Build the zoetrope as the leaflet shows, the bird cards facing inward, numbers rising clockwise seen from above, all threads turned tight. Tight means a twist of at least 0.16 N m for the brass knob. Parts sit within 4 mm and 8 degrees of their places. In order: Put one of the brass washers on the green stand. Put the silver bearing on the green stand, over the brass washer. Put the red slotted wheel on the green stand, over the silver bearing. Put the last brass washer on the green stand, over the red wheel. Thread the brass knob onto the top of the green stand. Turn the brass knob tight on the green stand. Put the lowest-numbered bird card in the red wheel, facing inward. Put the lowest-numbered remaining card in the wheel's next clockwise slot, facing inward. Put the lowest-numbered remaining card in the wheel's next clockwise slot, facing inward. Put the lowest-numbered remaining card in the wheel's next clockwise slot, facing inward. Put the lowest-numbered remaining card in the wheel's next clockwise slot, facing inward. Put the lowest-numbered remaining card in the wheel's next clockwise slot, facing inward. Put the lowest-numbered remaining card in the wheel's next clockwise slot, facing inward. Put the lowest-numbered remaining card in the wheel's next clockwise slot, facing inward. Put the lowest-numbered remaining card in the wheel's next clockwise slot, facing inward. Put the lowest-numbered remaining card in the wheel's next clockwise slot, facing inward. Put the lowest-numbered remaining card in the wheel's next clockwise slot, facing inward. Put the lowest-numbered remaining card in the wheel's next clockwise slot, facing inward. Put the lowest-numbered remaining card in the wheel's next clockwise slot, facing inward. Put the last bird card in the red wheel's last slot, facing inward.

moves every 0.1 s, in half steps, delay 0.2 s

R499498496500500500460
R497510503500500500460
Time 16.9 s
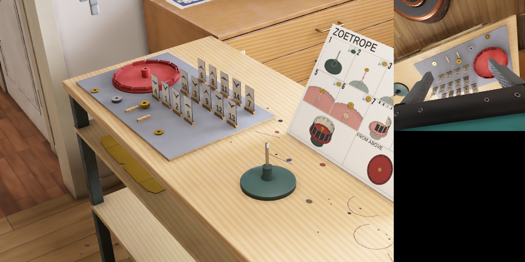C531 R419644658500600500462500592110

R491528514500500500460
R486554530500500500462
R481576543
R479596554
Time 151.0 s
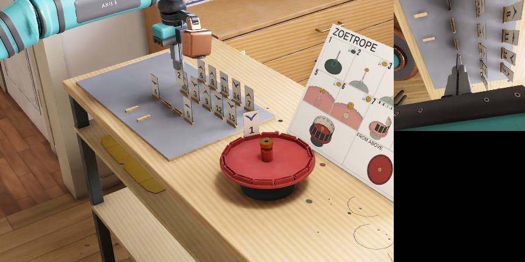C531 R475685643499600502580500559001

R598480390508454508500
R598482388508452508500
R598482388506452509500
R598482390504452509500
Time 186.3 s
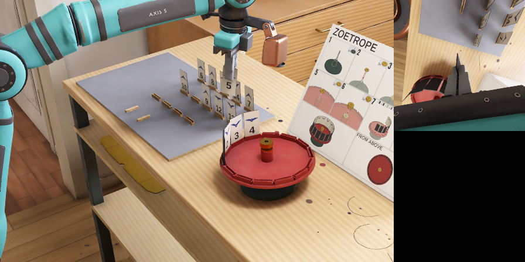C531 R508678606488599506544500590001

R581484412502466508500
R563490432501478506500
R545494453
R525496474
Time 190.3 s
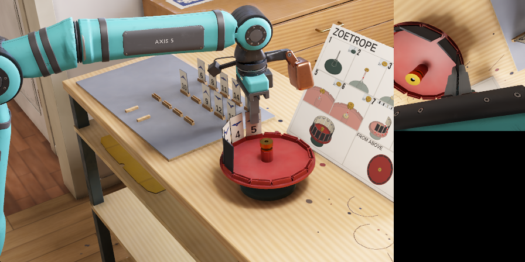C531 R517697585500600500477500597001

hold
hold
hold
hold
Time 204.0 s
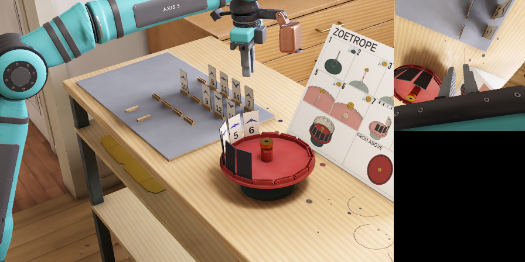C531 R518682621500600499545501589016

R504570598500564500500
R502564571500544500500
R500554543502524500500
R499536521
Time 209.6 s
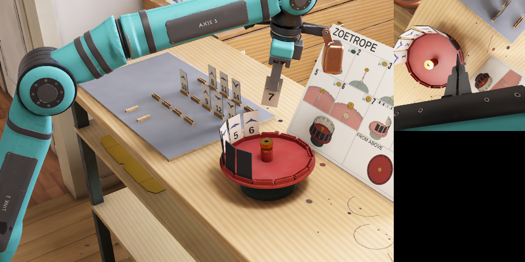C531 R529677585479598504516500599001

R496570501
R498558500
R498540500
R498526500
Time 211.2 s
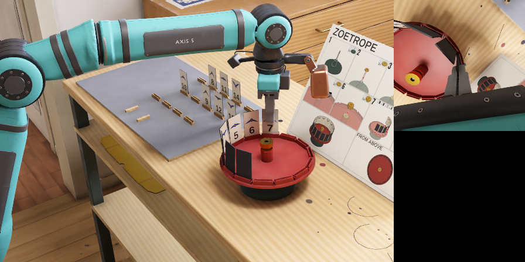C531 R527697585499600500517501599001

R451496501500448500500
R452496498500448500500
R462498496500458500500
R472498496500470500500
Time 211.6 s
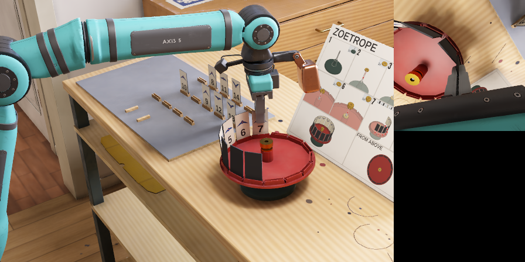C531 R521697585500600500490500599001

R485498497
hold
hold
hold
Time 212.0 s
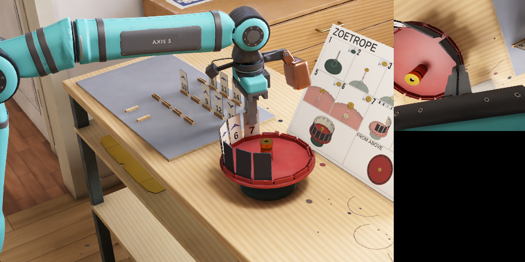C531 R516697585500600500473500596001

hold
hold
R496498501
hold
hold
R498498502500498500515
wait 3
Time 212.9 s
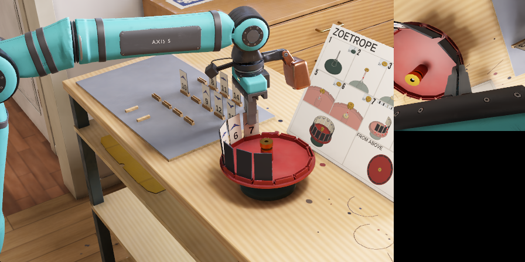C531 R516697585500600500473500596007

R496492499
R496472499
R497444503500502500500
R495412515500504500500
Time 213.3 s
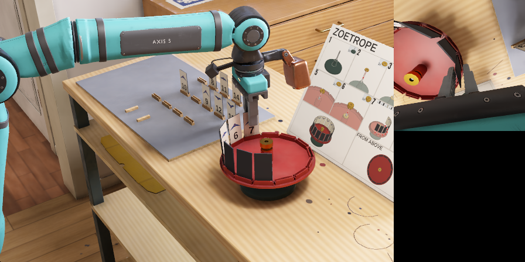C531 R516697585500600500472500596016

R491400535500510500500
R482426576500524500500
R473468617500538500500
R467504645500548500500
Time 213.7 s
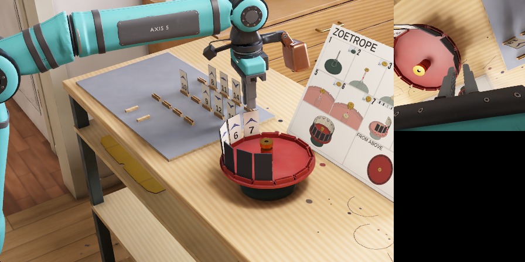C531 R516684587500600500475500597016

R465520654500556500500
R465526652500560500500
R467530651502564500500
R467528651502566500500
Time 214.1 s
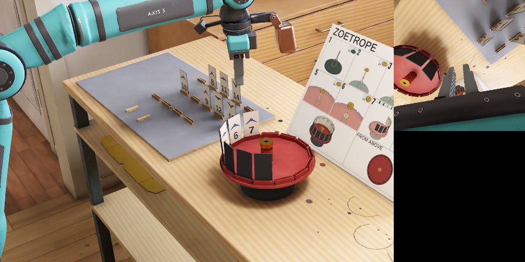C531 R511682610500600499502501600016

R467528651502568500500
R467528653502566502500
R467530653502564502500
R467528651502560500500
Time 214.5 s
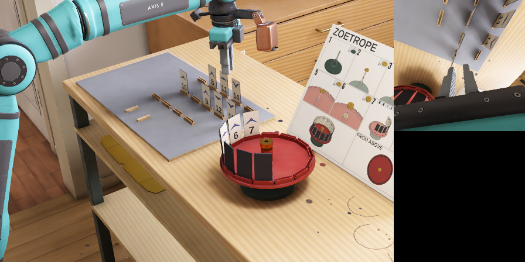C531 R505687637500600499542500591016

R466530647500556500500
R467530637500548500500
R474534619502538502500
R482538584502524502500
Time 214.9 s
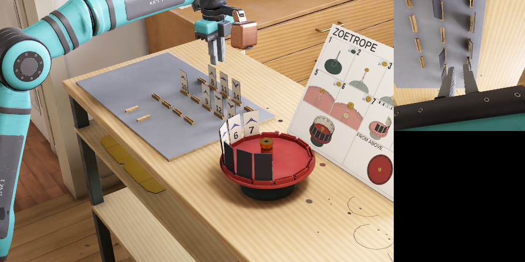C531 R499693665500600499573500569016

R489538550502512500500
R494524520502504500500
hold
hold
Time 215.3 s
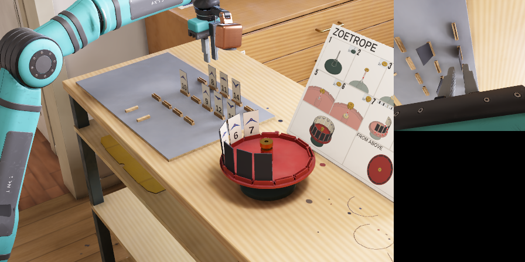C531 R495700683500600499584501554016

hold
R500498498
hold
R501498496
hold
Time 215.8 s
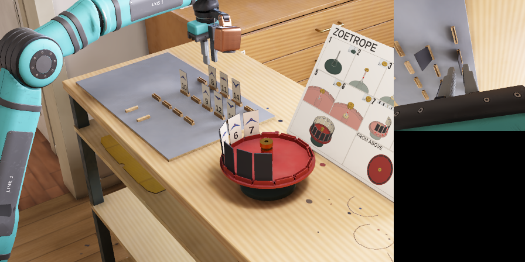C531 R494702684500600500584500554016

hold
hold
hold
R499512496
R499526496
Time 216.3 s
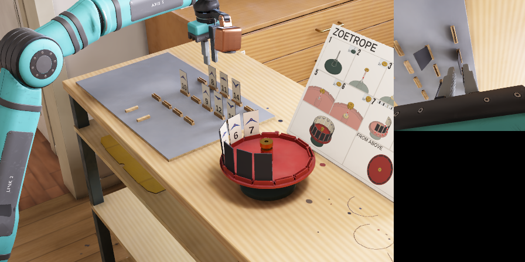C531 R495702683500600500584500554016

R499538496
R499540496
R499536496
R499528496
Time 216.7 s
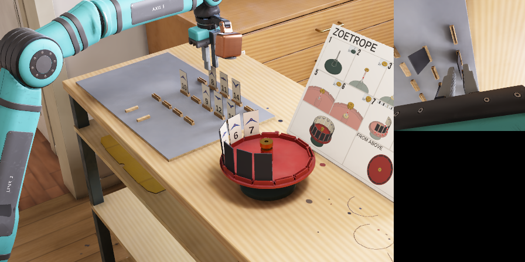C531 R495707683500600500584500554016

R500516498
hold
hold
hold
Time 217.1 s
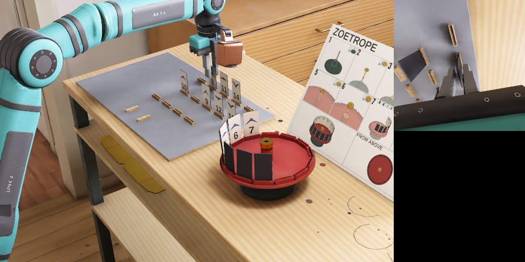C531 R495712683500600500584500554016

hold
hold
R497496497
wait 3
R500496498500502500484
hold
hold
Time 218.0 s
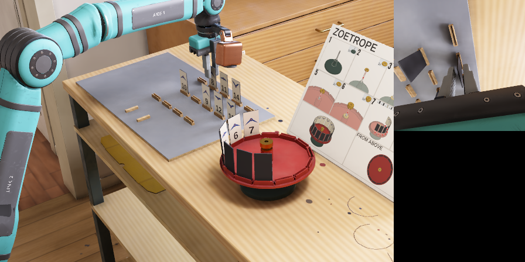C531 R495712683500600500584500554016

hold
R497492497
R497472497
R497446497
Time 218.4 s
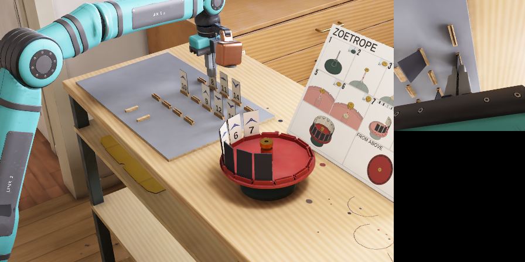C531 R495712683500600500585500553002

R499412496
R501390494500498500500
R508380472500494502500
R518388443502488502500
